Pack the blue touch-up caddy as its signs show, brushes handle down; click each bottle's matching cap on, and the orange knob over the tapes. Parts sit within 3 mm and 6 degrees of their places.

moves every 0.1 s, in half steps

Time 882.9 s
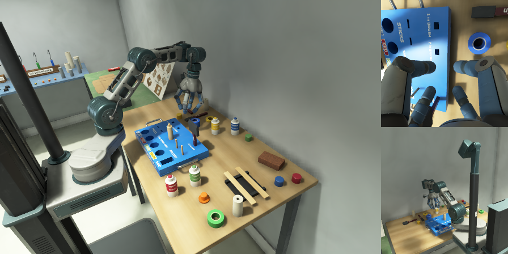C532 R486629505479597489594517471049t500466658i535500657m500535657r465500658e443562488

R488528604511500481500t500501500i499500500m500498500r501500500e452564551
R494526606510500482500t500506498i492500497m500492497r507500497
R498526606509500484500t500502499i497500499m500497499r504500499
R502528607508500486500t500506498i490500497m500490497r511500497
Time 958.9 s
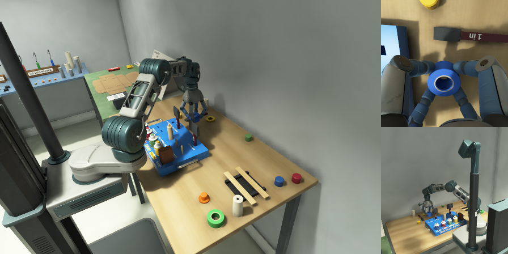C532 R494650521500600500598500478049t500465656i534500656m500533656r466500656e462565459

hold
R498470499e497498492
R497438497
R493414491
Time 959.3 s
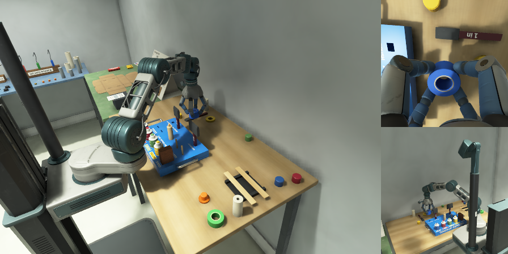C532 R494644521500600500598500478049t500465656i534500656m500533656r466500656e461564458

R489404485500498500500
R482404475499496502500
R476408464499496502500
R467416449498494499500
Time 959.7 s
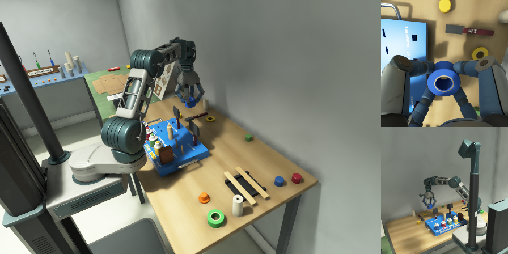C532 R489622514500600501598500480049t500465656i534500656m500533656r466500656e457555451

R459426439498492499500
R452442429500492500500
R448458423499490502500
R443472419497490501500
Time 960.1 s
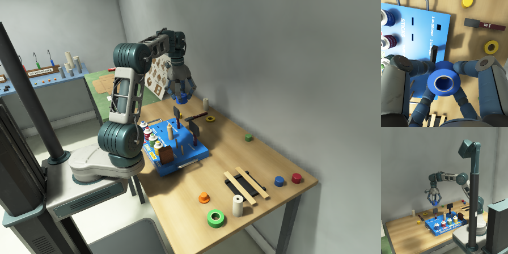C532 R481611501500600501599500486049t500465656i534500656m500533656r466500656e450545435

R440484416497490501500
R442506416497490501500
R445526420499490502500
R457552438499492502500
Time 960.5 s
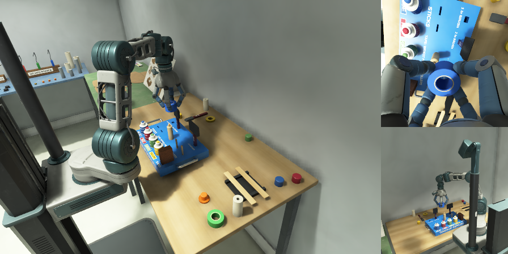C532 R467613482501600500600499494049t500465656i534500656m500533656r466500656e441539417

R471570457500494500500
R485570478
R493554491e497512503
R497530497499500502500
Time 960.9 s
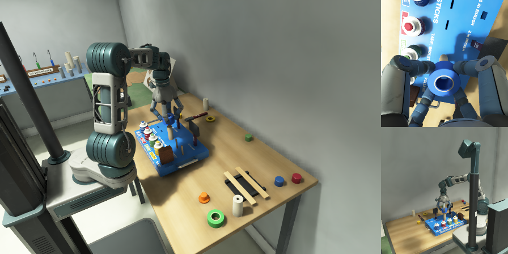C532 R464626478501600500600499496049t500465656i534500656m500533656r466500656e438539413

R498510499
hold
hold
R502508501
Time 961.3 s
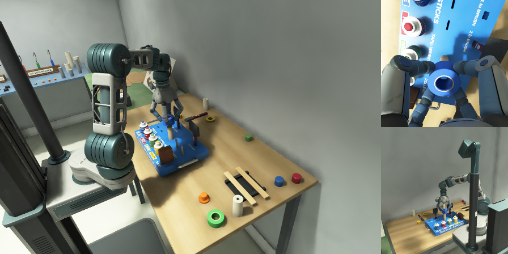C532 R464627478500600500600500496049t500465656i534500656m500533656r466500656e438540414

R502518501
R502522501
R500522500
R500526500
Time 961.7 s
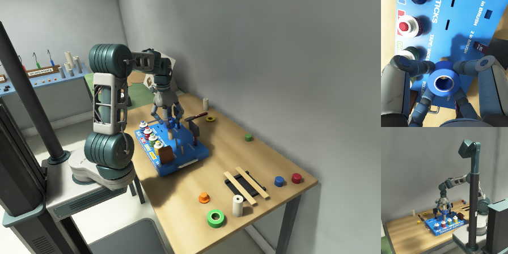C532 R465631478500600500600500496049t500465656i534500656m500533656r466500656e439541415

R500534500
R500544500
R500550500
R500552500
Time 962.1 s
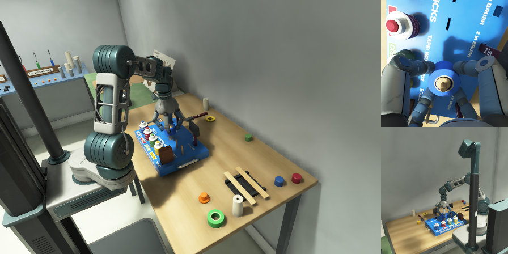C532 R464640478500600500600500496049t500465656i534500656m500533656r466500656e440542418

R500550500503500499500
R500542500
R500530500
R500516500
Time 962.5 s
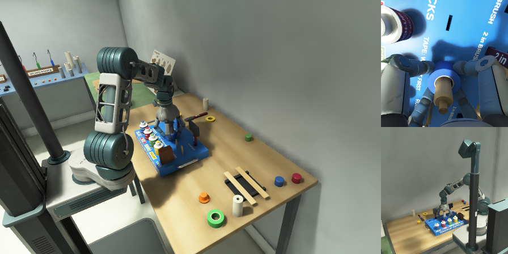C532 R464649478501600501600499496049t500465656i534500656m500533656r466500656e442544422

R500504500500500500500
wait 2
Rt500506499i490500497m500490497r510500497
Rt500501500i501500500m500501500r501500500
Rt500498500i502500500m500502500r498500500
Rt500496500i504500500m500504500r496500500
hold
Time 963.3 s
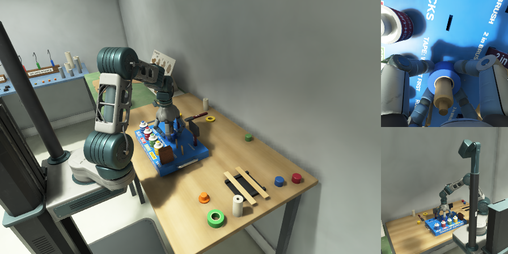C532 R464649478501600501600499496053t500463656i536500656m500535657r464500657e442545422

hold
Rt500498500i503500500m500504500r497500500
Rt500498501i503500501m500504501r497500501
R500484500t500498501m500504501r497500501
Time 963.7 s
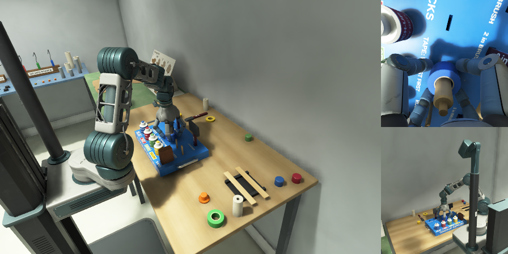C532 R464649478501600500600499496062t500459657i541500657m500540657r460500657e442545422

R502454501i502500501
R506424496498504499500t500504500i496500500m500496500r504500500
R511406489496510498500t500505500r505500500
R520400478493520497500t500505500i495500500m500495500r505500500
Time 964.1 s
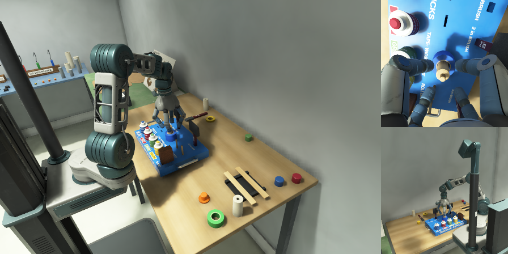C532 R466633476502600499600498491056t500462657i538500657m500538657r463500657e440541416

R532404466491530496500t500501500i498500500m500498500r502500500
R548418455488542493500t500504499i493500498m500493498r506500498
R559434443485552489500t500502500i498500500m500498500r502500500
R565452434482558486500t500505499i494500498m500493498r507500498
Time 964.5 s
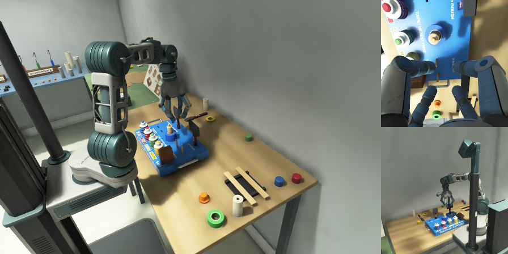C532 R475618468505600492593492465049t500466657i534500656m500533656r467500656e439538411

R567468429482562481500t500501500i499500500m500499500r501500500
R567482429483562480500t500499501i502500501m500502501r498500501
R570490428484562476500t500498501
R570492428485562474500i502500501
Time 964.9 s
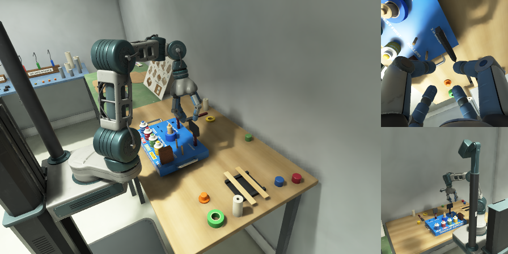C532 R490612452511597478567476430049t500466658i534500657m500534657r467500657e442538415

R570492428486560472500
R570494428487560470500
R571496426486560468500
R571506426487558464500
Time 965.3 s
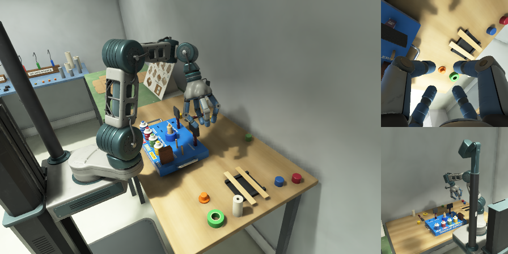C532 R507611435518591462519459411050t500466658i535500657m500534657r466500657e447539421

R572520429490556463500
R567540431492552464500
R559564438493544466500
R549584451495536472500
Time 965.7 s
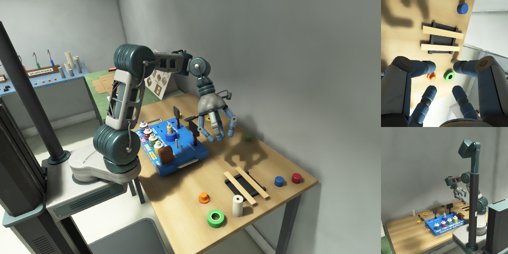C532 R519618423523584451480454413050t500466658i535500657m500534657r466500657e454544422

R535596463499526478500
R524604473499516482500
R514608482498510488500
R508600491501506494500
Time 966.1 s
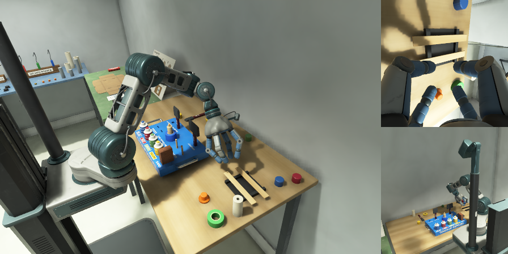C532 R525639416525580446462456418050t500466658i535500657m500535657r466500657e460552424

R504582495
R501554498
R500524500
hold
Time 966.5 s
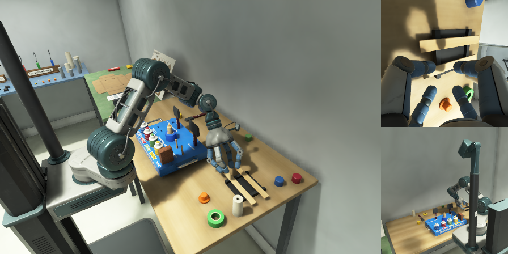C532 R525651416526580446461457419050t500466658i535500657m500535657r466500657e464557426

R500500500
hold
R500510500
R501526498501502498500
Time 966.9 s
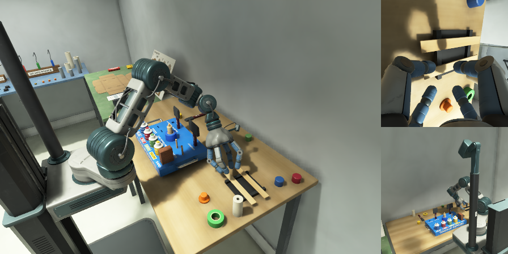C532 R525652416526580446461457418050t500466658i535500657m500535657r466500657e464557426

R501534498
R501532498
R500520500
R500508500
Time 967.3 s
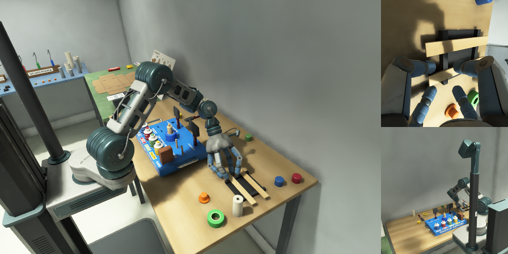C532 R526658416526580446460458419050t500466658i535500657m500535657r466500657e466560427

R500502500
hold
Rt500512500i489500500m500488500r512500500
hold
Rt500513500i488500500m500488500r512500500
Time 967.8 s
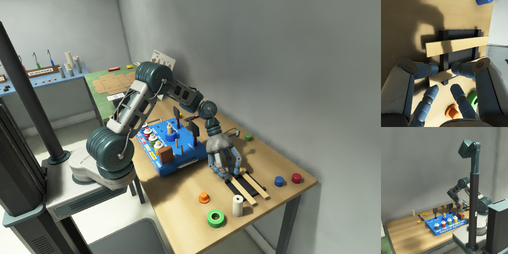C532 R526659416526580446460458419034t500474658i527500657m500527658r473500658e466560427

Rt500500499i488500500m500488500r500500499
Rt500503498i498500499m500499499r505500498
Rt500506497i497500497m500497497r510500495
Rr510500496
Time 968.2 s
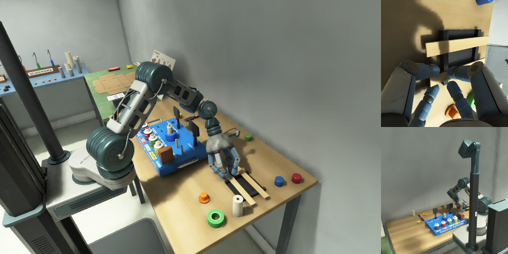C532 R526659416526580446460458419025t500475658i520500656m500520657r473500658e466560427

hold
Rr509500497
hold
hold
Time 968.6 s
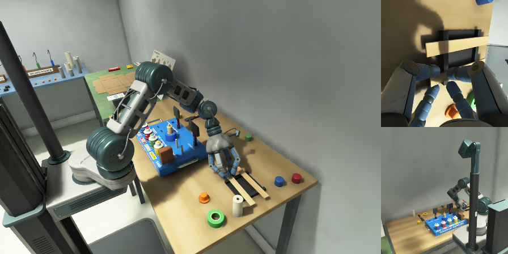C532 R526659416526580446460458419023t500476658i518500655m500518655r473500658e466560427

R500484500t500508497i497500499m500496499r514500495
R500464500t500510496i494500497m500493497r517500493
R500448500i494500497
R498444499
